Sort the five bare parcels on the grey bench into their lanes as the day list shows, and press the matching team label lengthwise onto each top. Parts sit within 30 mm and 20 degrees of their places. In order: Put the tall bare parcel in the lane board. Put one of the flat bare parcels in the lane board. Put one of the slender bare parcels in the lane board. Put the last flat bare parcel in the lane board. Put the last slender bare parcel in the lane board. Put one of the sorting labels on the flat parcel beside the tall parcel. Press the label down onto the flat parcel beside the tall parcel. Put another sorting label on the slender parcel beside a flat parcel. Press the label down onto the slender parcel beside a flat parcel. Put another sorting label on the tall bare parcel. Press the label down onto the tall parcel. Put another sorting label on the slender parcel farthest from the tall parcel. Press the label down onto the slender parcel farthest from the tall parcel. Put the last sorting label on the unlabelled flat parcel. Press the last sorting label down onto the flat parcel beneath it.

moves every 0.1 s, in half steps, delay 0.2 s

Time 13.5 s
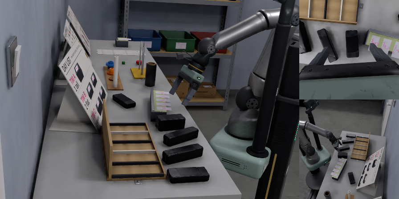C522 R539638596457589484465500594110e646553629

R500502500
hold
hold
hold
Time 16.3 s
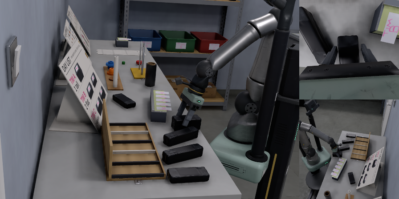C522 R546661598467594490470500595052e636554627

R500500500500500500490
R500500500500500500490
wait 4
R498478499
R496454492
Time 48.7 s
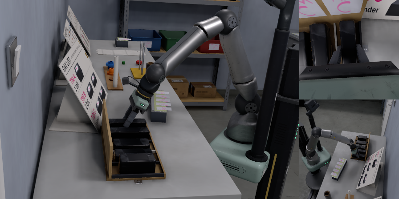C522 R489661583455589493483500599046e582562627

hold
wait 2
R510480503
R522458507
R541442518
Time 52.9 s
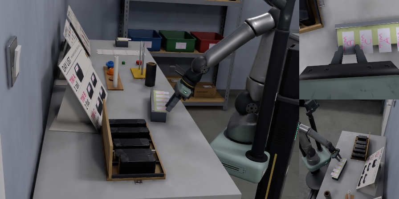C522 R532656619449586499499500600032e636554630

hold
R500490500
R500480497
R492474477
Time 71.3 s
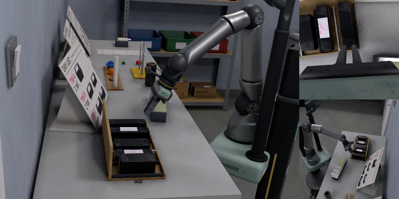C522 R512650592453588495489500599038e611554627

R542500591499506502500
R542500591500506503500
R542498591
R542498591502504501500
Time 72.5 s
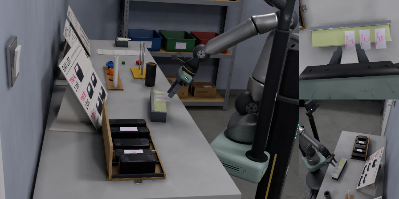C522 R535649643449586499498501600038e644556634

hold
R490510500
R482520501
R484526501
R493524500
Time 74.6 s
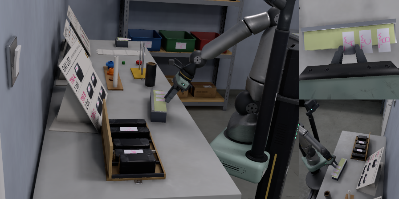C522 R532656643448586500499500600032e636554634

R500480497
R496466485
R492460467
R488466436501498498500
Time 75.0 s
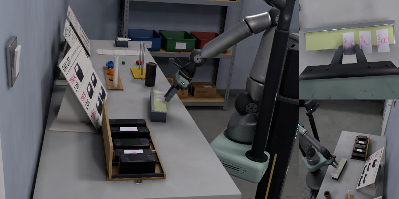C522 R532653642448586500499500600032e639555633

R483480413500496497500
R479492400500496497500
R480498399498496499500
R482500397498496499500
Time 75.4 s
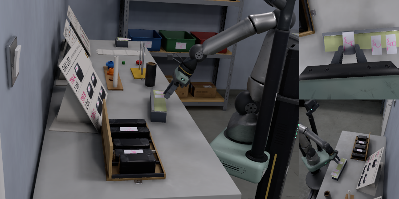C522 R529647627450586500498499600032e638555630

R480500399500496497500
R480500399500496497500
R480500399498496499500
R479500400498496499500
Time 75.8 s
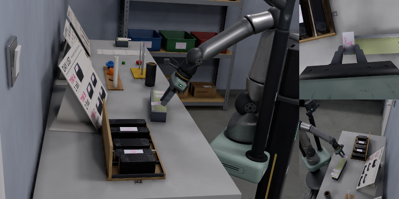C522 R525647604451587498495499600032e629554627

R479502400498496499500
R480502399500496497500
R480500399501496498500
R479500397500496500500
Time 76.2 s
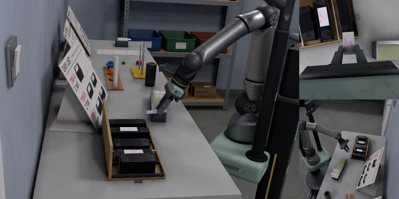C522 R520647582452588497492500600032e614554626

R479500397498496499500e421516476
R480500399e424520469
R480500399500496500500e425524464
R478502402500496500500e428530459
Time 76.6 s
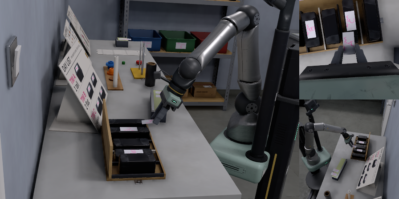C522 R516647559454589496490500599032e596557621

R480502399500496497500
R480500399500496497500
R479500400
R481500401498496499500
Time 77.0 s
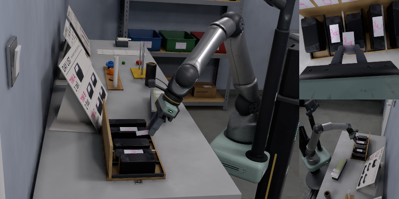C522 R511647536456589495487499599032e580565610

R482500407
R486500428
R491500448500498500500
R495500474
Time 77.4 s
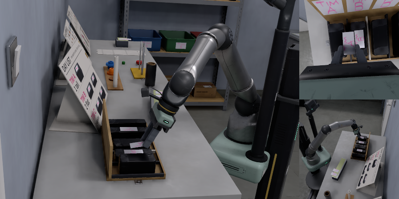C522 R507647515457590494485500599032e571575597

hold
hold
R499510502
R500520500
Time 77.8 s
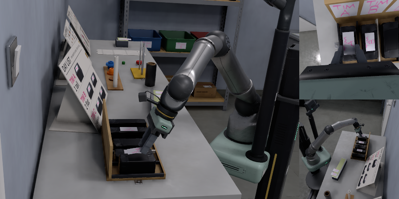C522 R507647510457590494485500599032e570577595

R500520500500498500500
R502516501
R500512500
R500508500500500500510
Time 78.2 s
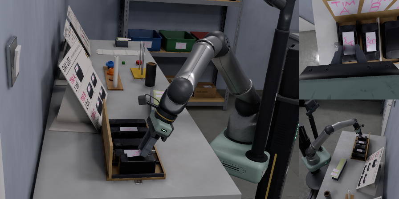C522 R507651510457590493484500599032e569577594

R500504500500500500506
hold
hold
hold
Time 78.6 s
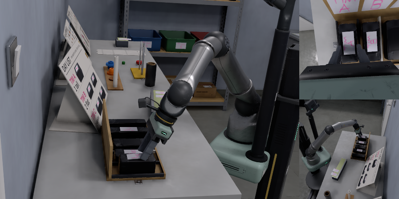C522 R507652511457590493484500599038e569578594

R496494499
R488488499500500500495
R475488497
R460494493500500500495
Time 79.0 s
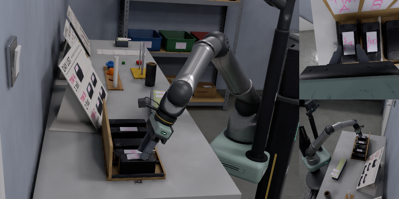C522 R506651510457590493484500599032e569578594

R458502494
R466510495500500500495
R480514497
R491516498499500502495
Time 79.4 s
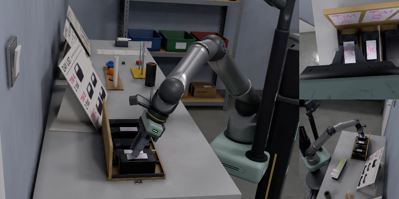C522 R498651509457590493484500599022e564583592

hold
R500506500500500500495
R500502500
R504496501
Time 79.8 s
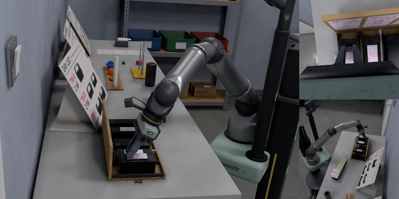C522 R496652509456590493484500599013e564583591

R520494503
R531496505
R525504503
R509512502
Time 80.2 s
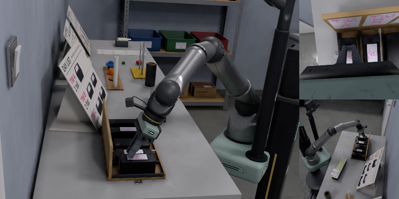C522 R499651509456590493484500599013e566581593

R503510500
R500504500
R500500500
R503494500
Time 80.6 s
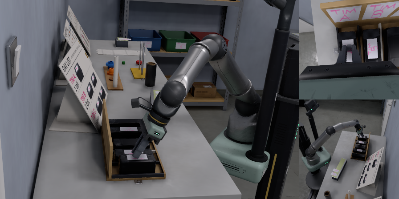C522 R501652510456590493484500599013e567580593

R518492503
R531494505
R525506503
R510514500
R502510501
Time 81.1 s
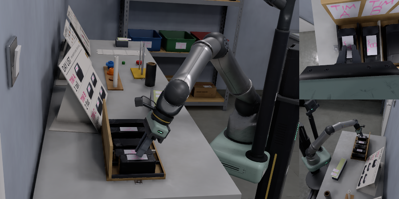C522 R505651510456590493484500599013e569578594

hold
hold
R502498501
R502490504e497498508
R509484522
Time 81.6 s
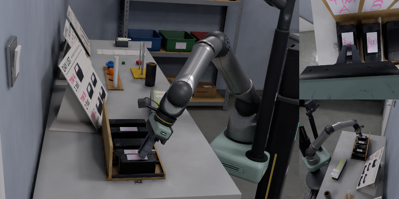C522 R506652510456590492484500599013e569577594

R518486543
R522490568500502500500
R521496590500504500500
R518498600500504503500
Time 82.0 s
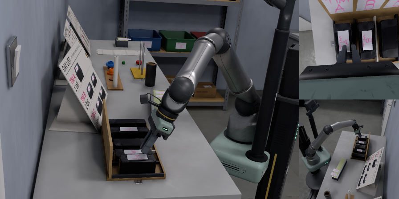C522 R509650517456590493484500599013e573571602

R520500601500504503500
R520500601500504500500
R520500601500504500500
R521500600
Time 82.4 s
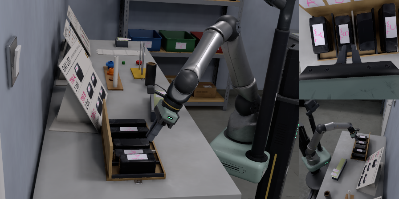C522 R513649539454589494487500599013e586561615

R521500600502504501525
R518500600
R518500600502502501500
R520498601499504502500
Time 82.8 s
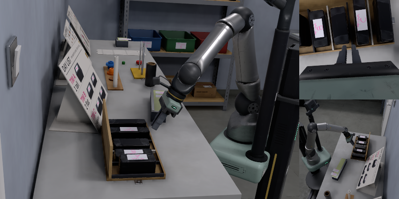C522 R517649562453588495489500599033e602555624

R521498600499504502500
R521500600502504501500
R520500601
R520500601502502501500
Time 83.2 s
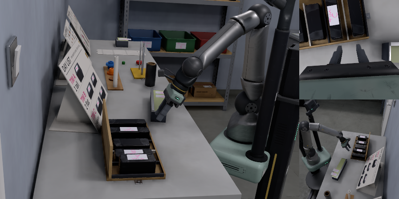C522 R522649584452588495491500600038e620553626

R520500601500504503500
R520500601
R520500601500504500500
R519500599
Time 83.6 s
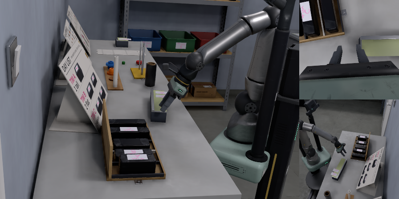C522 R526649607451587497494500600038e633554628

R521500600502502501500
R520500601502504501500
R520500601502504501500
R518500597500504503500
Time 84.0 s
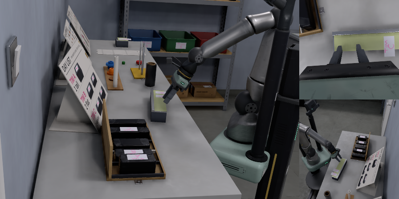C522 R530649629450586498496500600038e639555632

R518500590
R514500572
R509500552502502501500
R504500528
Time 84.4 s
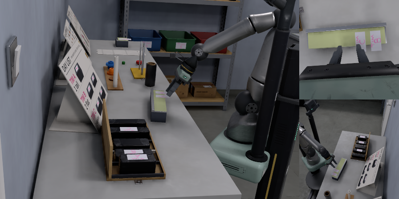C522 R534649650449586498498501600038e642555635

hold
hold
R500500500
R500502500
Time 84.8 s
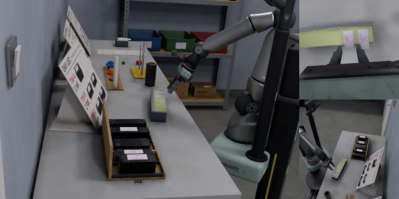C522 R535649655448585499498500600038e642555636

R491510498
R483520500
R484526501
R492524501501500498500
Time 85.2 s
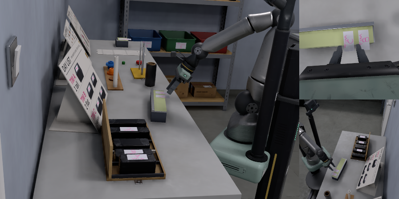C522 R533651655448586499499500600038e639555636

R497520500
R498514499
R501508498
hold
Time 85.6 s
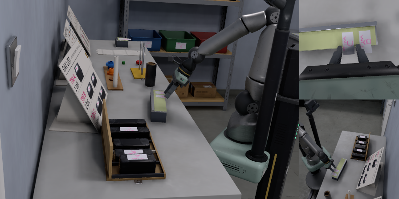C522 R532656655449586500499500600038e634554637

R500500500
R500500500500502500495
hold
R500500500500500500495
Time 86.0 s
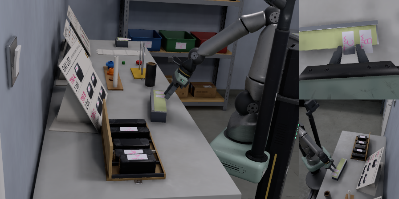C522 R532656655449586500499500600033e634554637

hold
R499500502500500500495
hold
hold
R499490502
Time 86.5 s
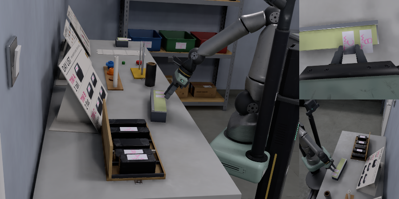C522 R532656655449586500499500600032e634554637

R498480496500500500504
R490470480
R480466460500498500500
R465474437500494497500
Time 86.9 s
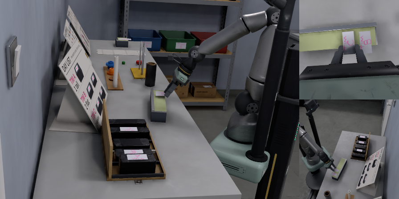C522 R531652653449586500500500600032e636554636

R455486417500492497500
R452496407501490496500
R452498407500490497500
R448502405498492496500
